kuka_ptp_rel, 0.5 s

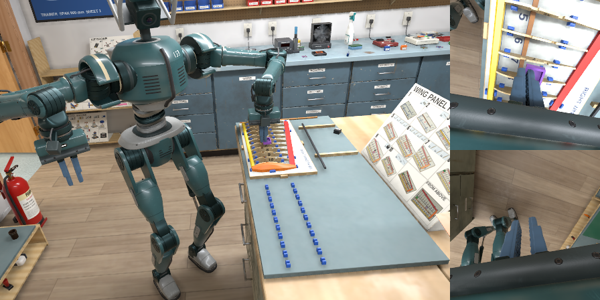R joints 68 92 -56 114 -84 100 32, 340 -442 195, 1 0 -100, -16 -99 -1, 14. L joints 81 49 -88 111 -96 92 22, 410 209 79, -7 6 -100, 63 77 0, 2. Torso joints 423. Base. Camera 1118 -589 637, -66 56 -49, 67 74 -6

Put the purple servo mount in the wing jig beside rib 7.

R: PTP_REL {A1 0.10, A2 -0.03, A3 0.11, A4 -0.03, A5 0.07, A6 0.20, A7 0.01}
L: PTP_REL {A1 0.54, A2 -0.27, A3 -2.05, A4 -0.72, A5 0.19, A6 -1.54, A7 -0.81}
L: GRIP(0.0)
SET_torso({t1 -1.0})
